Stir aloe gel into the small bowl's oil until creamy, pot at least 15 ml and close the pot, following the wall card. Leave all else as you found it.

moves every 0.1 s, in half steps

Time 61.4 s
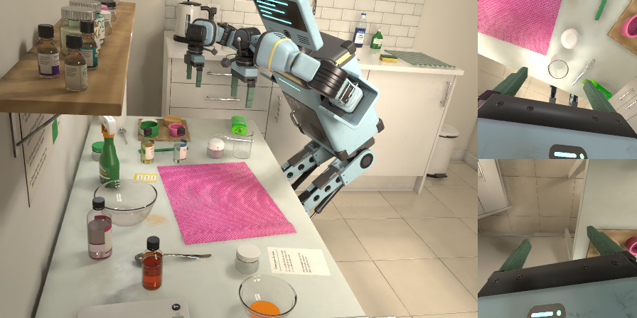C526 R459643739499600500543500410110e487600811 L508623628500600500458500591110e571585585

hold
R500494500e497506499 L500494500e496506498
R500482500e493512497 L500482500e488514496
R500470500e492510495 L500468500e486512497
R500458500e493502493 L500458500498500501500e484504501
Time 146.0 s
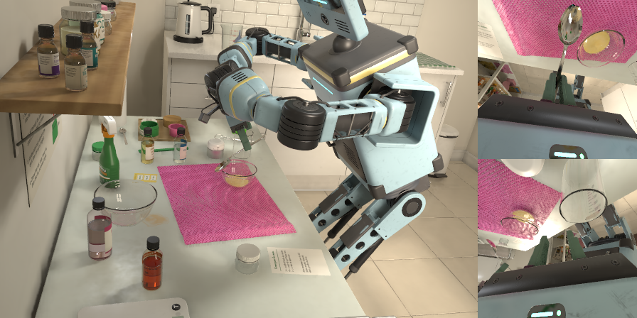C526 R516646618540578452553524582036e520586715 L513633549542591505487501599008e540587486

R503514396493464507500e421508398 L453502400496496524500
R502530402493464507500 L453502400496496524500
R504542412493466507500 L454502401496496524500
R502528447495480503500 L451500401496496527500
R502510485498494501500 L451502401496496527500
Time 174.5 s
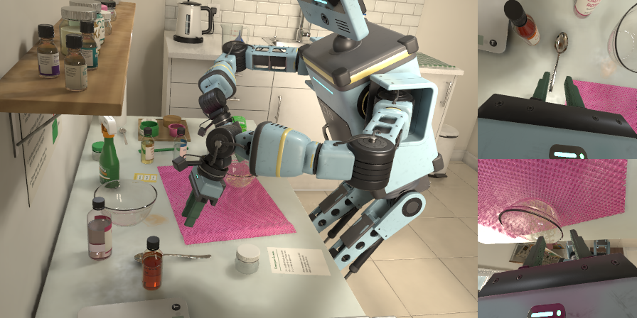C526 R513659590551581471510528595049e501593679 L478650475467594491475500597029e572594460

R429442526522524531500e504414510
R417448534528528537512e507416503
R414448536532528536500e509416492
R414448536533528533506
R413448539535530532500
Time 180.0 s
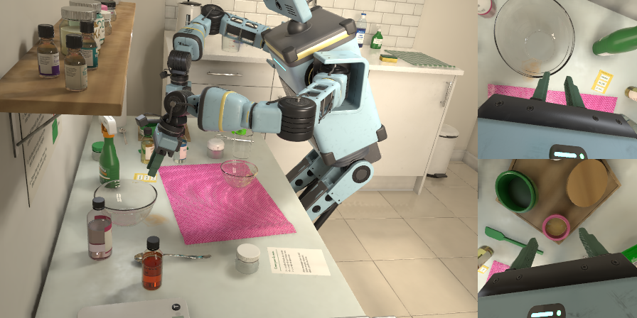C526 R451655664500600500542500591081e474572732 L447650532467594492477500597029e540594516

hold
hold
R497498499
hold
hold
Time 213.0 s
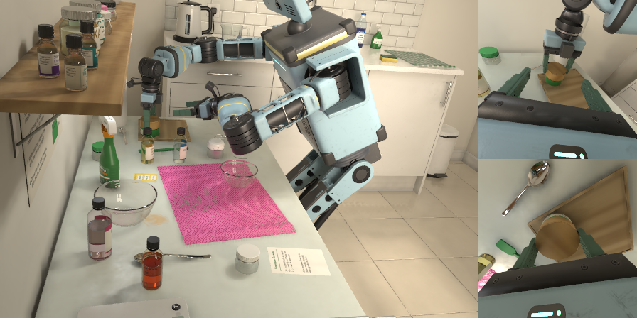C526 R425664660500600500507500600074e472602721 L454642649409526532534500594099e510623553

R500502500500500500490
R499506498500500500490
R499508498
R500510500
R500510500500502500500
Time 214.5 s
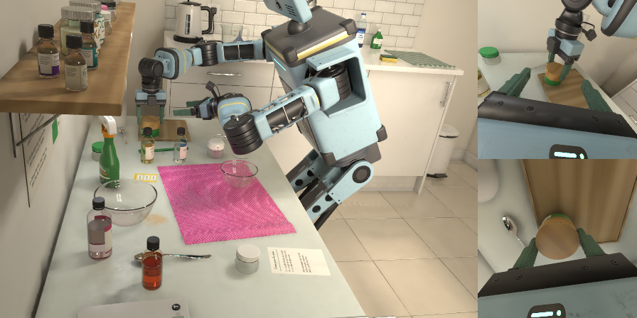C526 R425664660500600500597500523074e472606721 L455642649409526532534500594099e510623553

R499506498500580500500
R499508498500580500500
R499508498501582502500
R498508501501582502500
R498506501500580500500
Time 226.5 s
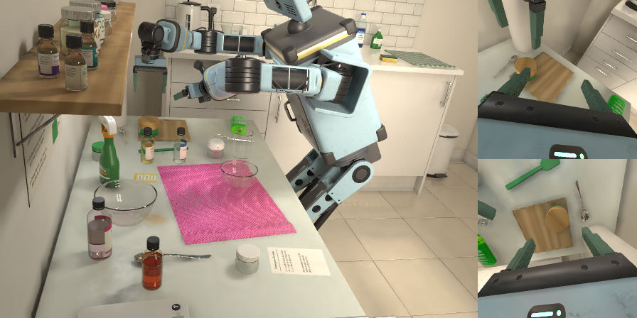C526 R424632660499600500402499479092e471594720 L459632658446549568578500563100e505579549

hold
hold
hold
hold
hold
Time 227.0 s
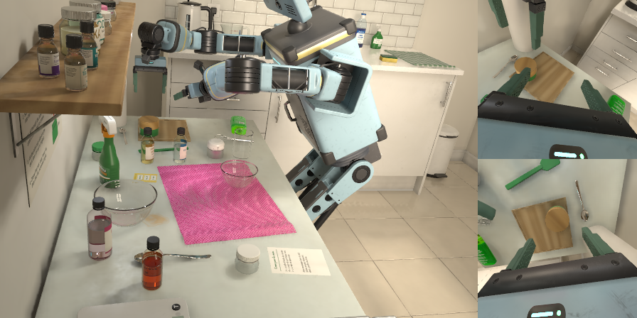C526 R424633660499600500402499479092e471594720 L459632658446549568578500563100e505579549

hold
hold
hold
hold
hold
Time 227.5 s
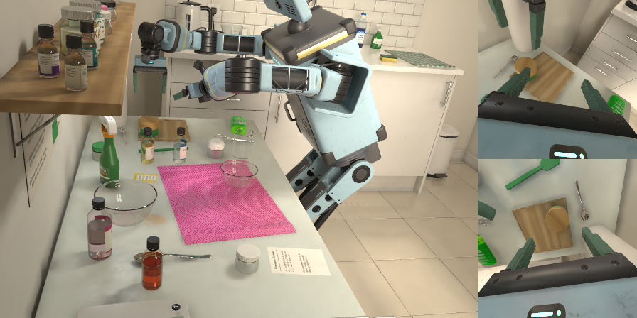C526 R424633660499600500402499479092e471594720 L459632658446549568578500563100e505579549

hold
hold
hold
hold
hold
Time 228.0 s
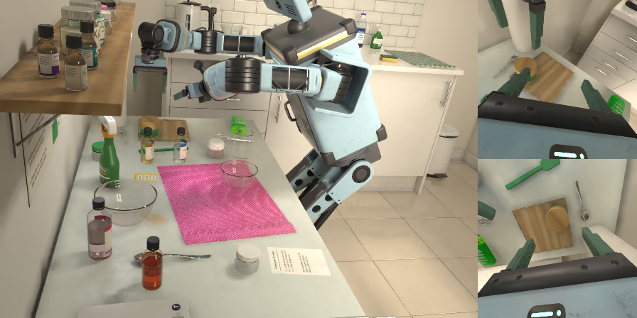C526 R424633660499600500402499479092e471594720 L459632658446549568578500563100e505579549

done
